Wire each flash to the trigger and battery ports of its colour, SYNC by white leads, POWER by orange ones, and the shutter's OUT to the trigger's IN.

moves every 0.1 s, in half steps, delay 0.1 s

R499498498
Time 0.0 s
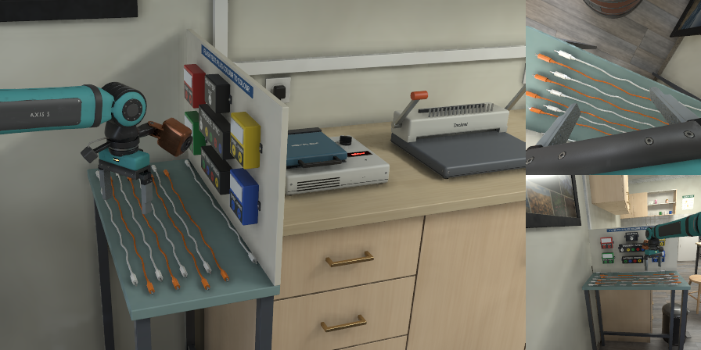C524 R434671590500600500417500555110

R489486491506506494500
R476468478511516483500
R463450465516524474500
R459446462520528471500
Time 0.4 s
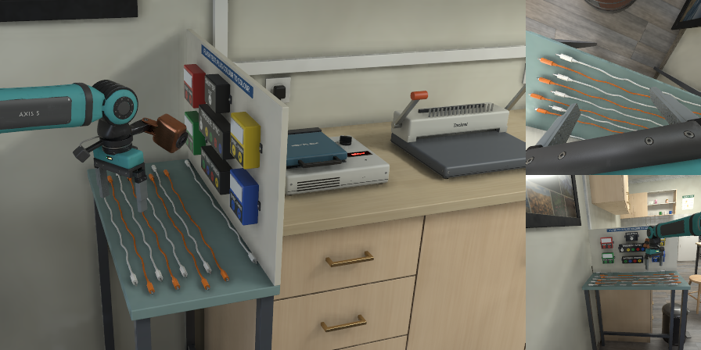C524 R432668588506600504420503561110

R462448461519528472500
R462448462520528472500
R462448463520528472500
R461446462519528472500
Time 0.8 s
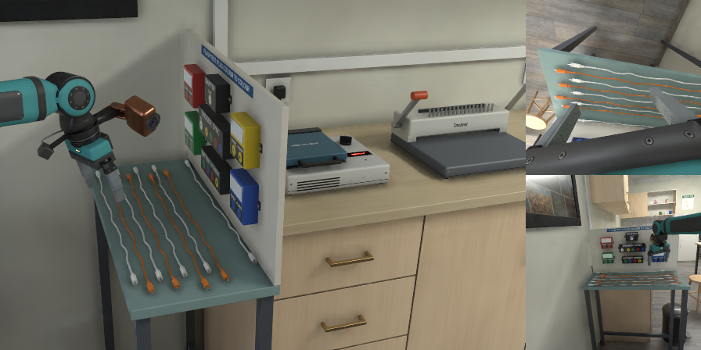C524 R423657580529595514436508577110

R461446462518528471500
R460448461519526472500
R460448461518526473500
R461448461518528472500
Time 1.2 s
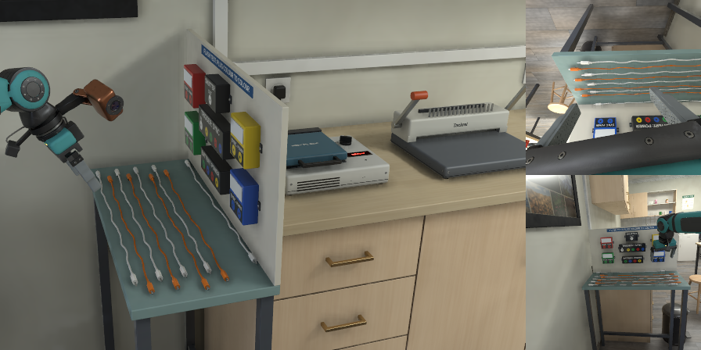C524 R416647573549585518453508588110

R461446462519528472500
R460448461519528471500
R460446460519528473500
R460448460519528473500
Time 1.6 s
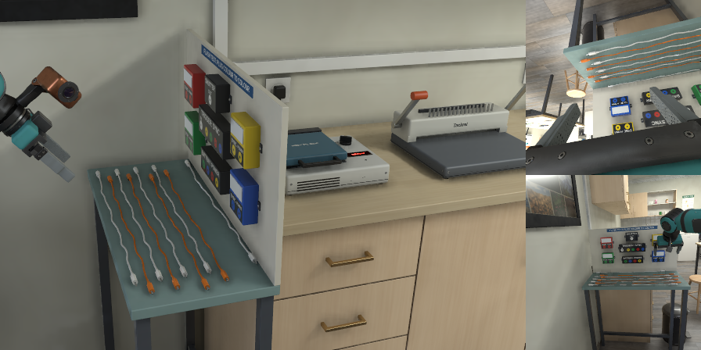C524 R409637566567572517471504596110

R469460469513520479500
R484478482508510488500
hold
hold
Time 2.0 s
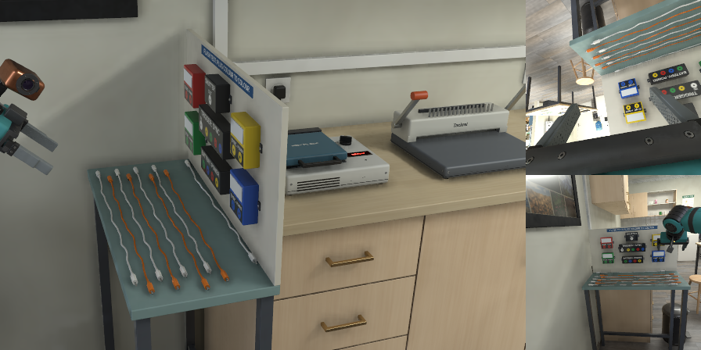C524 R405632562575564515480499598110

hold
hold
E508504
E530515
E561531
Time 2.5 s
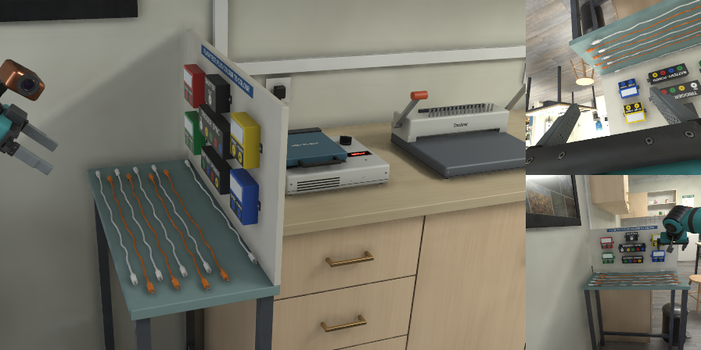C524 R405632562575564515480500598110

E595548
E622562
E641571
E647575
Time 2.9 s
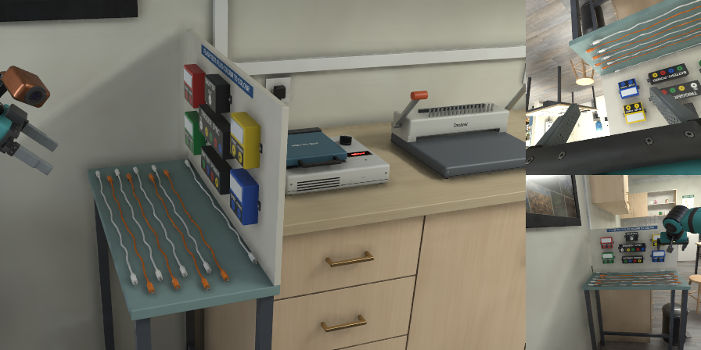C524 R405632562575564515480500598110

E642572
E625563
E598550
E563532
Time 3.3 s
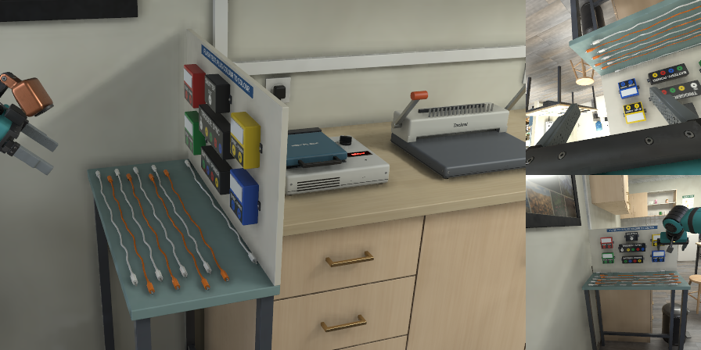C524 R405632562575564515480500598110

hold
hold
hold
hold
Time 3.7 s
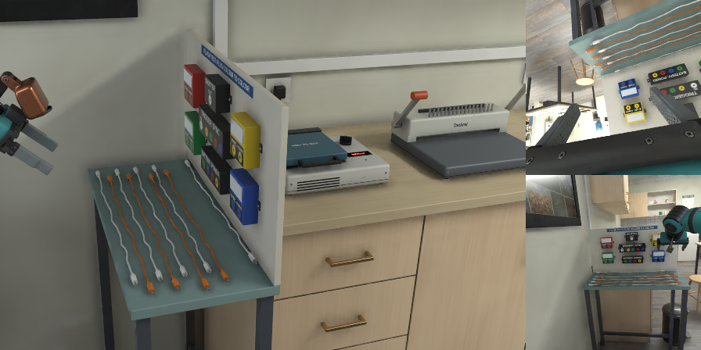C524 R405632562575564515480500598110

hold
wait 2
B504502498
B515506495
B528511491
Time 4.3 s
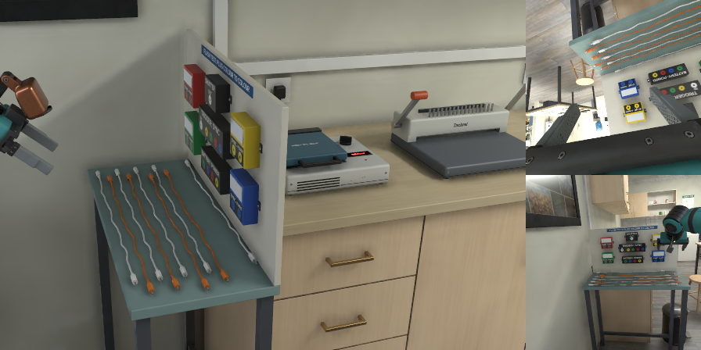C524 R405632562575564515481499598110

B540515487
B549519483
B554521481
B556521481
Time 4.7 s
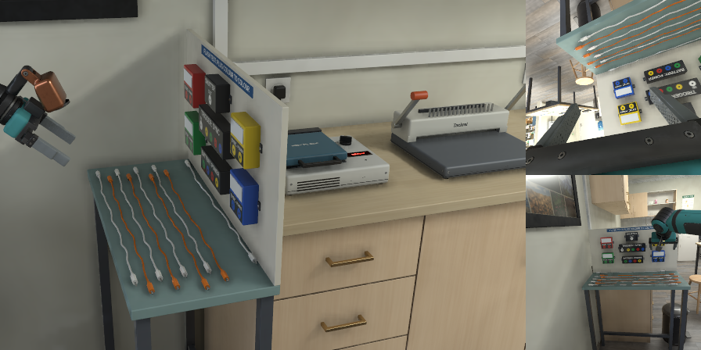C524 R413632578576564512485499599110

B555521482
B550519483
B542516486
B531512489
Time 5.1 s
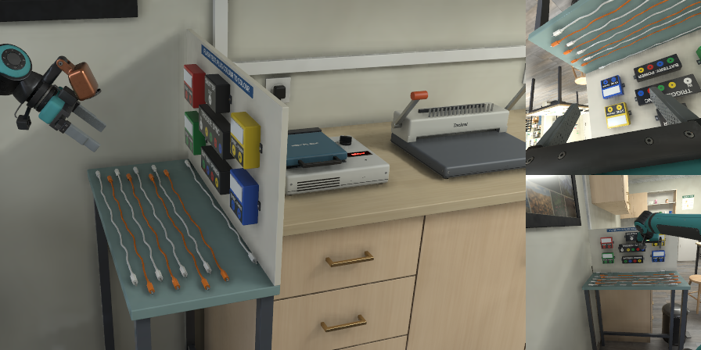C524 R424632597576564508490500600110

B518507494
hold
hold
R500498498
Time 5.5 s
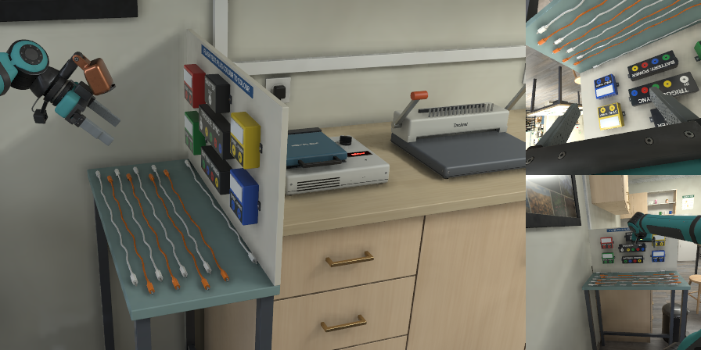C524 R427632602576564507492500600110

hold
hold
hold
R497510536500486500460
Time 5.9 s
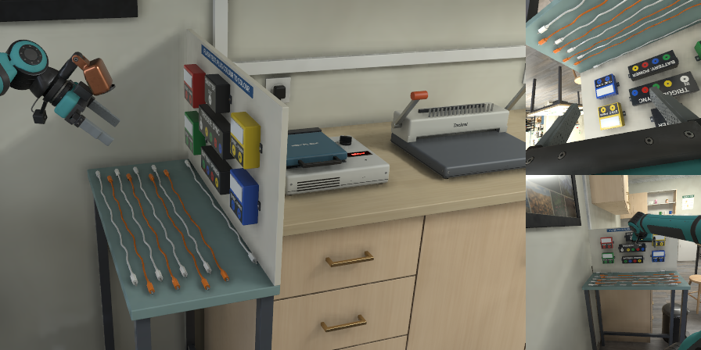C524 R427632602576564507492500600110

R496522572500470500460
R498530596500462500460
R498530597500460500475
R496528598500458500500
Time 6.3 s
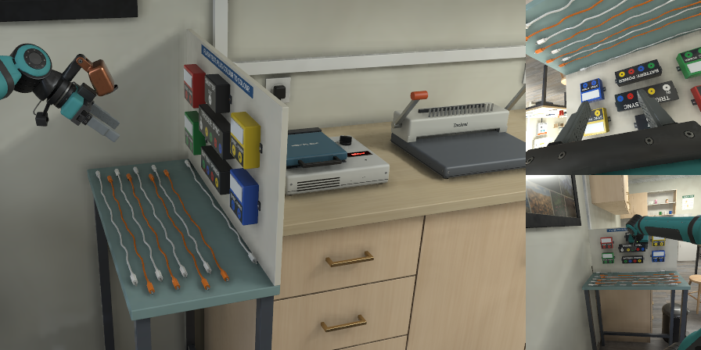C524 R427636613575564518477500597066

R494528596500458500500
R495528599502458501500
R495528599502460501500
R495528597503460499500
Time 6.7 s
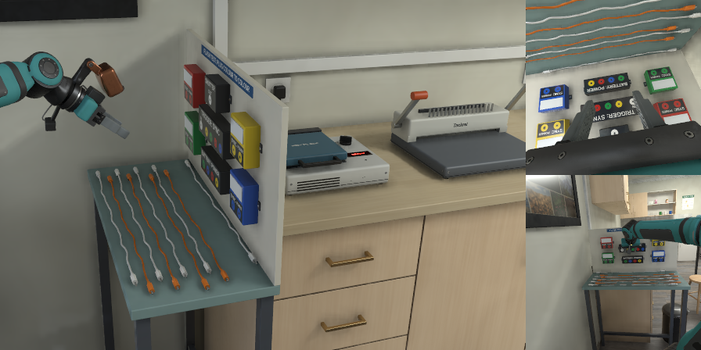C524 R426641631567565536452500588060

R495528596501458498500
R495528597500458500500
R495526591500462500500
R496518562501474501500
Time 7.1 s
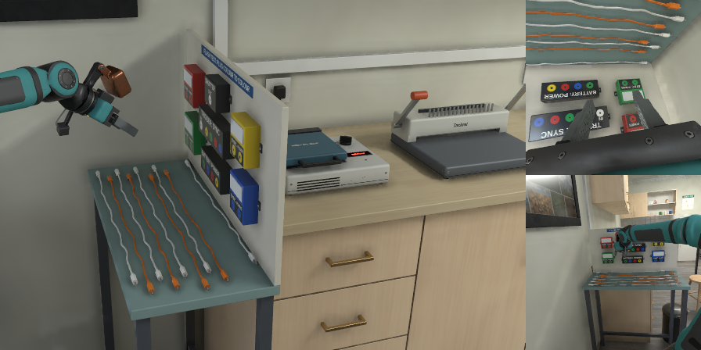C524 R425648652554565554429501570060

hold
R497496503503496500500
hold
hold
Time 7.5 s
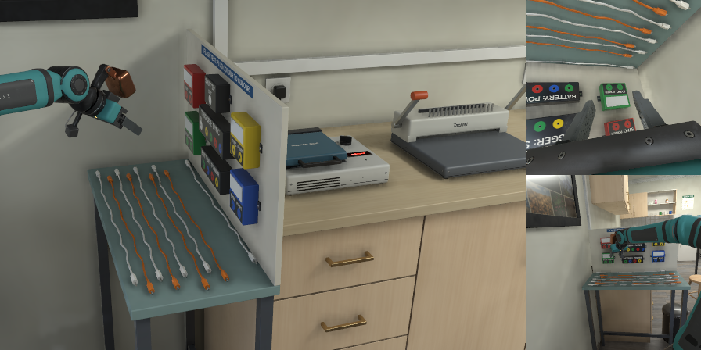C524 R425649658549564559423500564060

hold
hold
hold
R497496497
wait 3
R505518535500500500510
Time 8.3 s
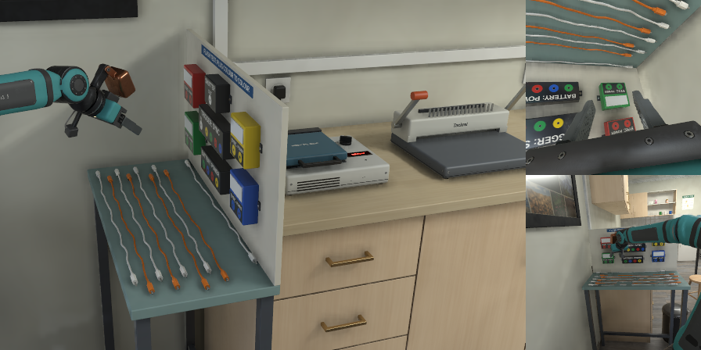C524 R425649657549564559423500564060

R512538573
R517554601
R515552602
R513548599
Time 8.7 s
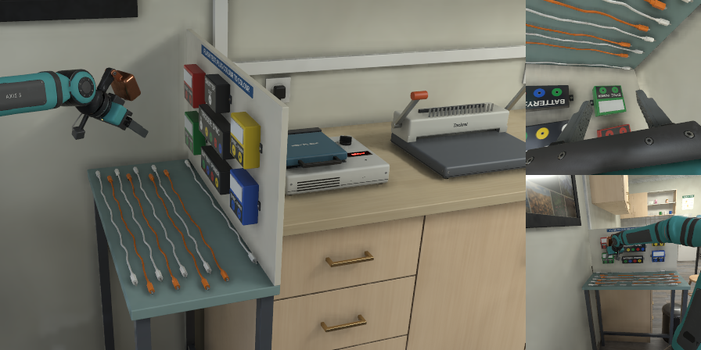C524 R427657671549565559423500564070

R513548599
R514550601
R514550601
R517552598
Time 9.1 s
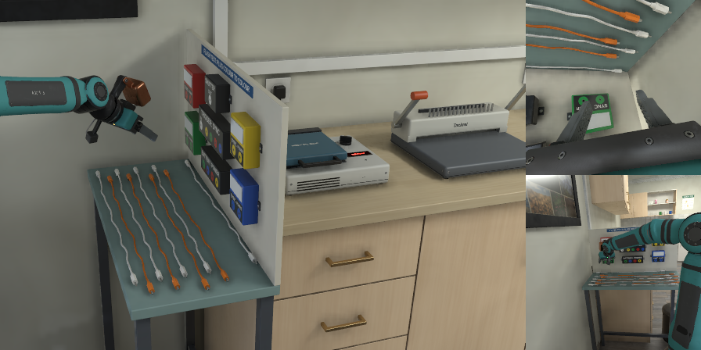C524 R430667690549565558423500564070

R519552597
R525558594
R531558589
R539564572
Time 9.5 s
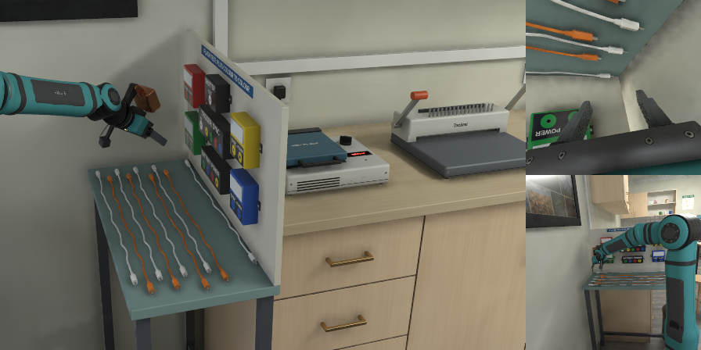C524 R434677709549565559423500564070

R544562555
R532542528
R515516511
hold
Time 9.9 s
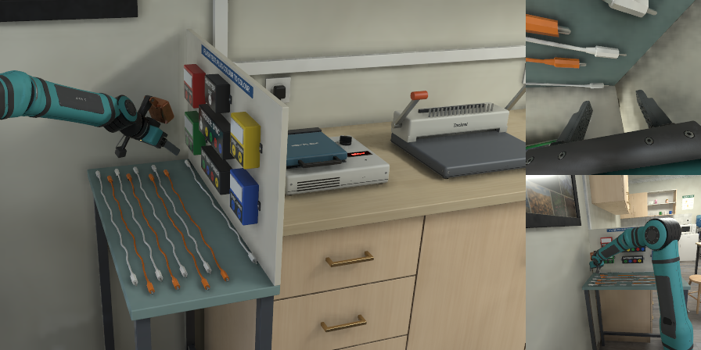C524 R441688719549565559423500564070

hold
hold
R524512506
R544524512
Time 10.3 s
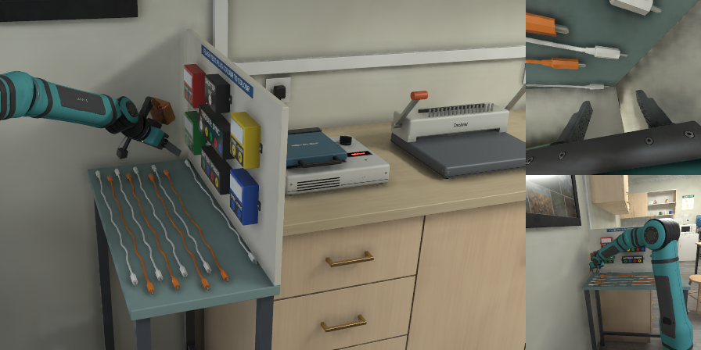C524 R441688719549564559423500564070

R548534514
R535534510
R515530503
R504530499
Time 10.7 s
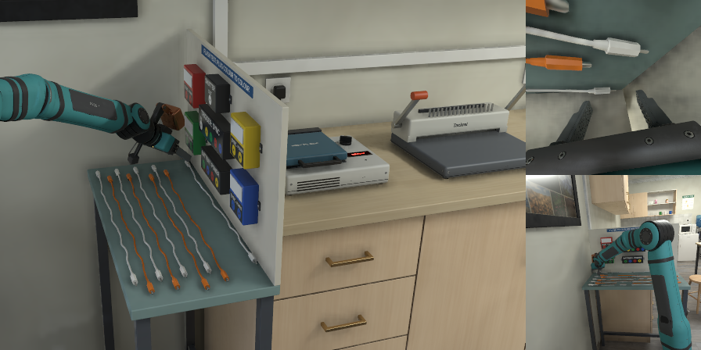C524 R449694722549564559423500564070

R500520497
R497506497
R486498493
R473498489
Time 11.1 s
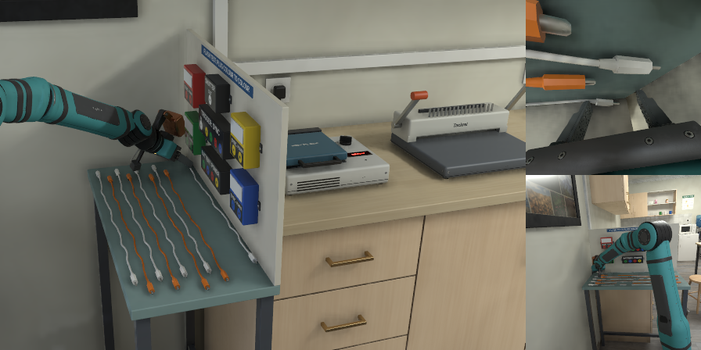C524 R449698722549564559423500564070

R463498484
R460498484
R462498485
R462496485
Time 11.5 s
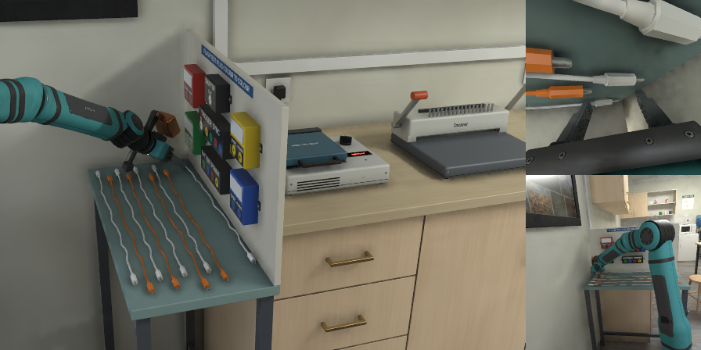C524 R443698719549564559423500564070

R460498484
R463494484
R475480489
R489462493
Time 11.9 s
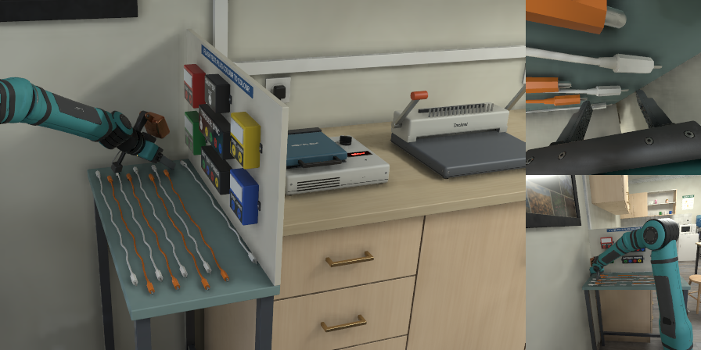C524 R436698717549564559423500564070

R493444495
R492438496
R492452496
hold
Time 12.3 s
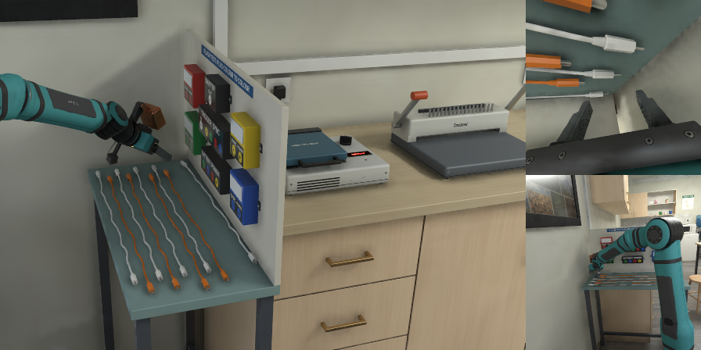C524 R434688716549564559423500564070

hold
hold
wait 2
R502496496
hold
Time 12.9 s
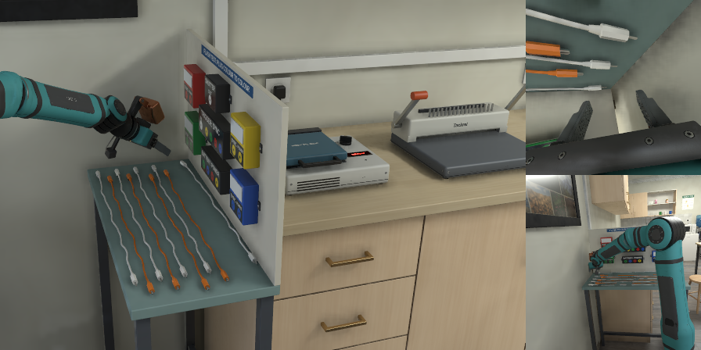C524 R434687716549564559423500564070

hold
hold
R524508506
R547516515
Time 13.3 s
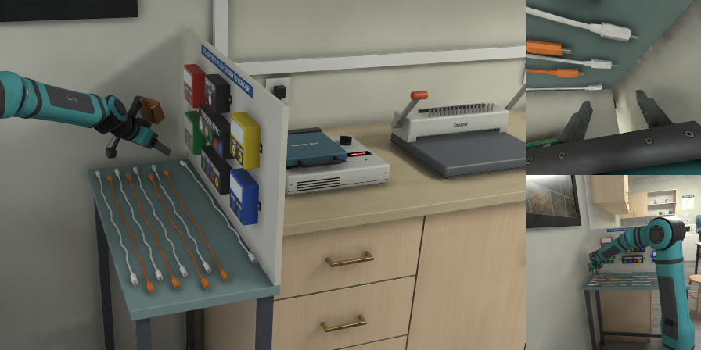C524 R435687716549564559423500564070

R565524524
R563524523
R550526516
R533528509
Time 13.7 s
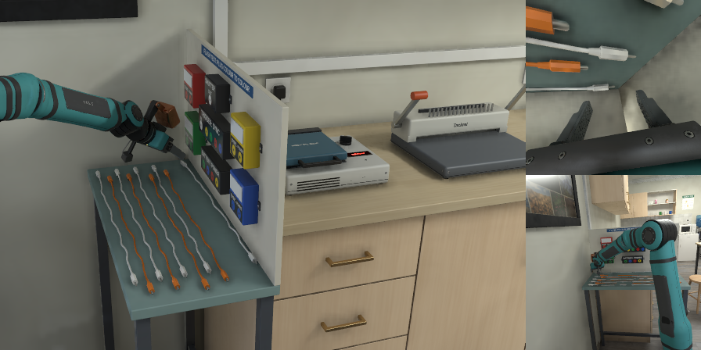C524 R447692721549565559423500564070

R517528504
R506528500
R502518499
R497506497
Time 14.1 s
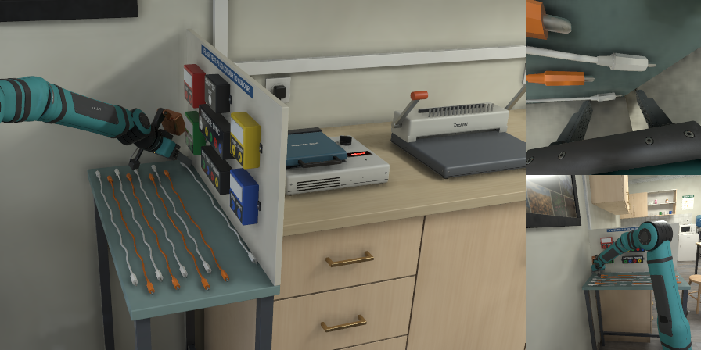C524 R449698721549564559423500564070

R485498492
R471498488
R462498485
R460498484
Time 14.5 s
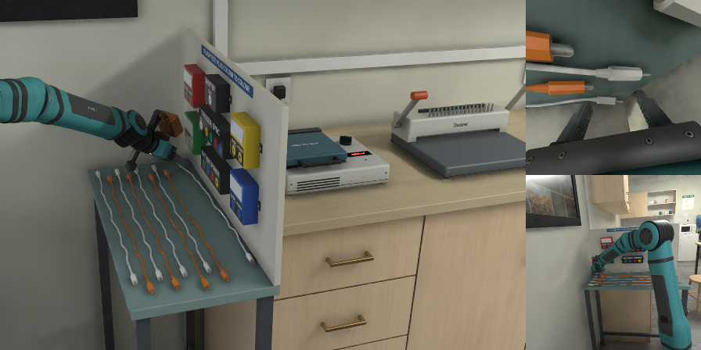C524 R445698720549564559423500564070

R460498484
R463494484
R474480491
R488462495
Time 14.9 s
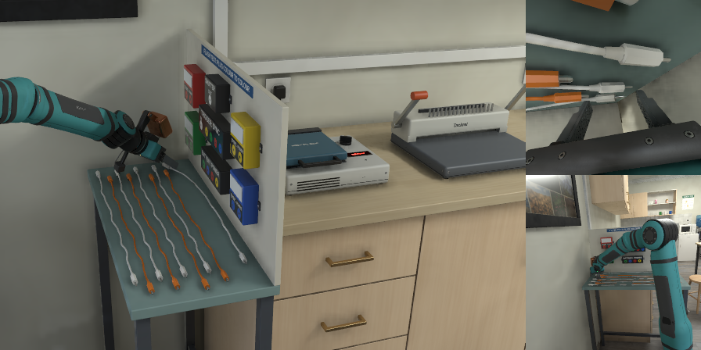C524 R438697717549564559423500564070

R493444495
R492436494
R493454495
R496478498
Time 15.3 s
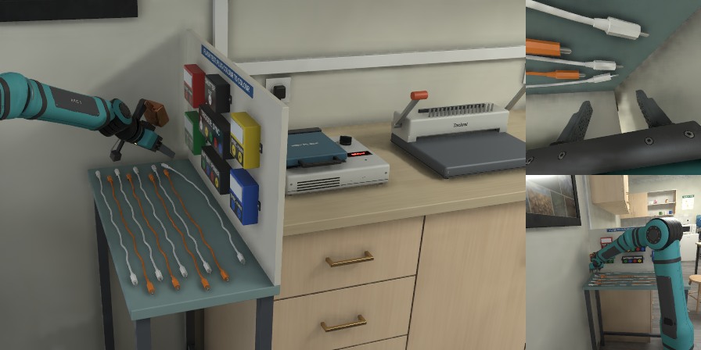C524 R437687717549564559423500564070

hold
hold
hold
R499488483500488500481
R498480470500476500500
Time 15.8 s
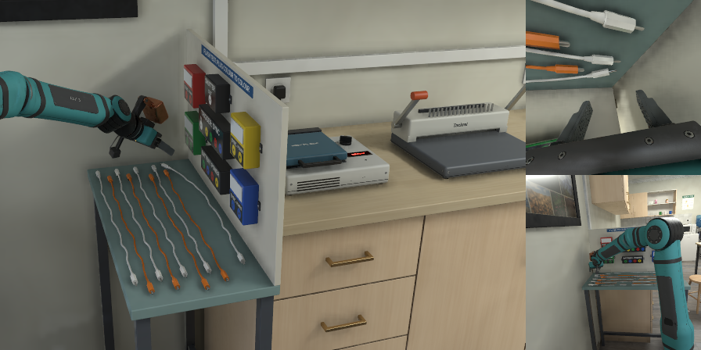C524 R436687717549564559423500564070

R500472462500470500500
R501476464500470500500
R503480467500470500500
R502482468500468500500
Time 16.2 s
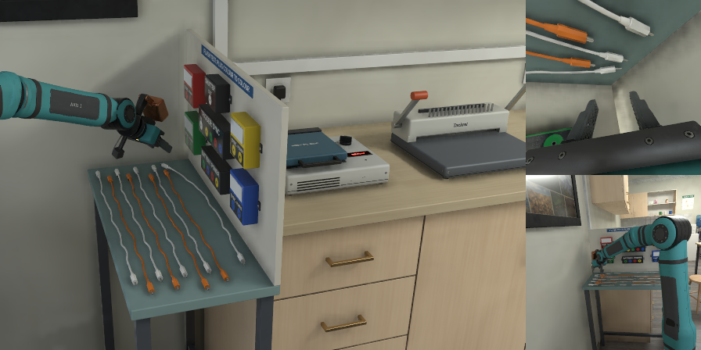C524 R436683711537565567413500548051

R502482470500466500500
R503486472500464500500
R503490475500460500500
R503502484502460499500
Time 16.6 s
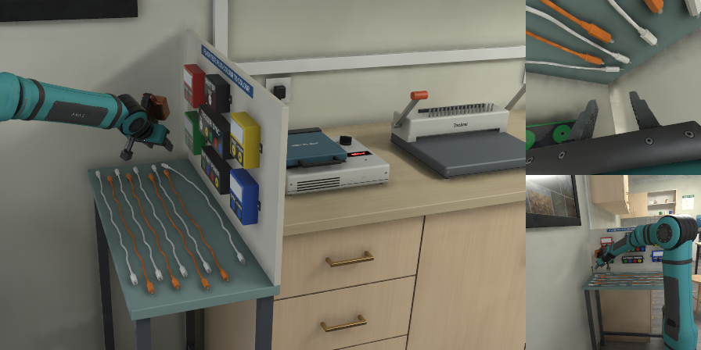C524 R437680706524565572405500531051

R507524502502464500500
R507538515500474500500
R504530516500484500500
R501512506
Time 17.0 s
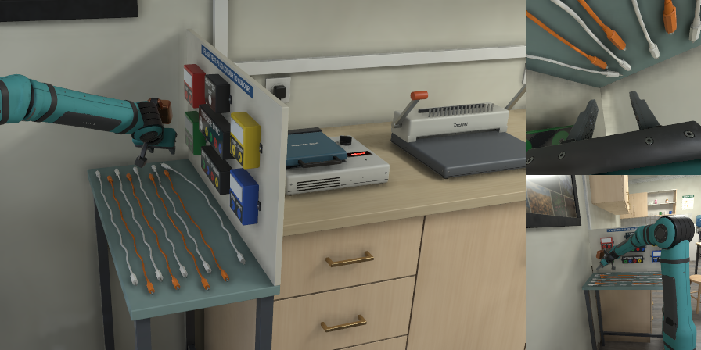C524 R439685706506565576400500507051

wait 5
R498498498
hold
hold
hold
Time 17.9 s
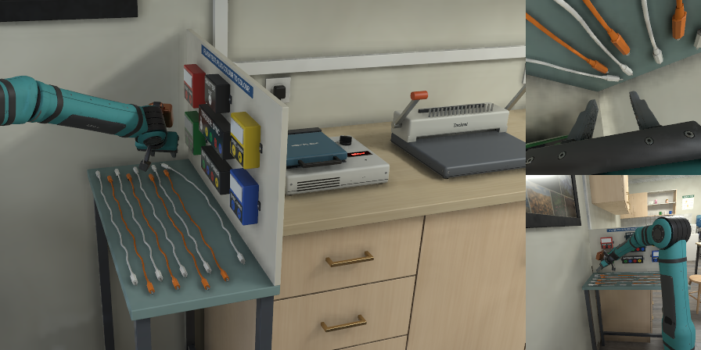C524 R438686706505564577400500506051

R499516522500500500491
R502536542
R503550554
R503546546
